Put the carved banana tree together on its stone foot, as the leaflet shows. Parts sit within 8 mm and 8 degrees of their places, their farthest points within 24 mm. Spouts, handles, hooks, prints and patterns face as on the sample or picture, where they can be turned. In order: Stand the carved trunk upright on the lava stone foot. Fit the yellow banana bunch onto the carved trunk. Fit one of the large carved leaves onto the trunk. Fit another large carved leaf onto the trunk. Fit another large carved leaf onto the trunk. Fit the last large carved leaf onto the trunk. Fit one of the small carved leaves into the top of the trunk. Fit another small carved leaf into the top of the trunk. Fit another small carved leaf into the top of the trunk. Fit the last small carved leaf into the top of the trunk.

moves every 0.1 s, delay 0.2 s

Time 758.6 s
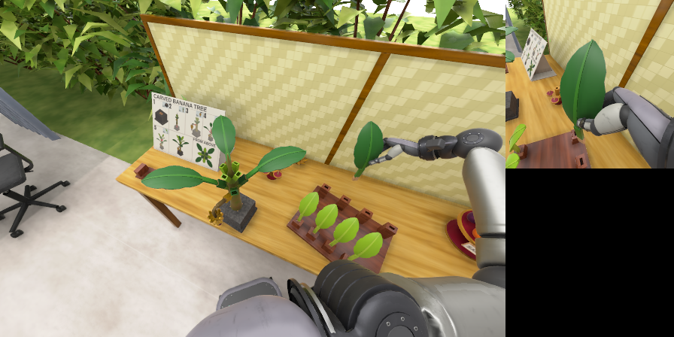C552 R588597336444582487483504598004t513530605i518546605m503546605r490543602e602582249

R466477509510478491500
R465477508510478490500
R465477506510478489500
R466477505509478489500
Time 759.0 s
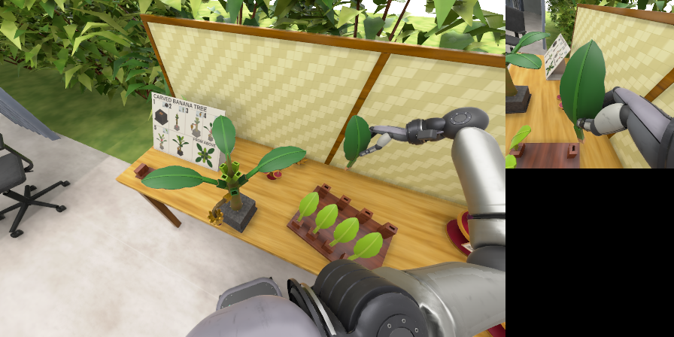C552 R579591339454587483462498593004t513530605i518546605m503546605r490543602e602579255

R466477503509478488500
R467478501509478488500
R467478500509479487500
R468479498509479487500
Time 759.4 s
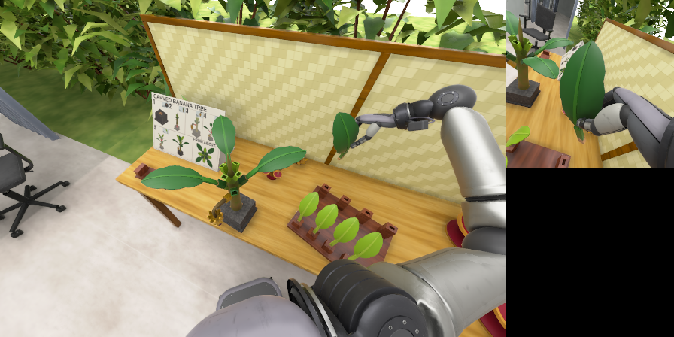C552 R569585340470594483441495580004t513530605i518546605m503546605r490543602e601575261

R469479497508480487500
R472482496507482488500
R476484496506484489500
R482489496505488492500
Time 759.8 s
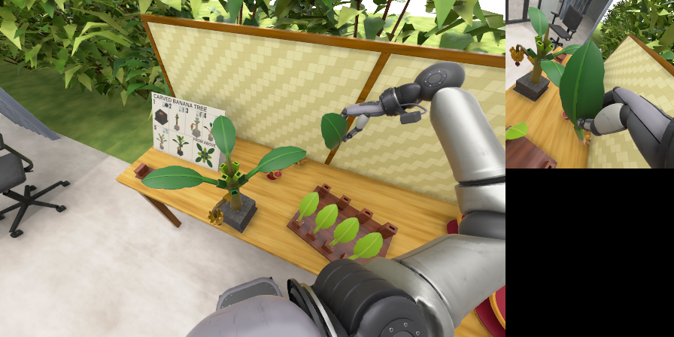C552 R560578340487598488423498564004t513530605i518546605m503546605r490543602e600570267

R489493497
hold
hold
hold
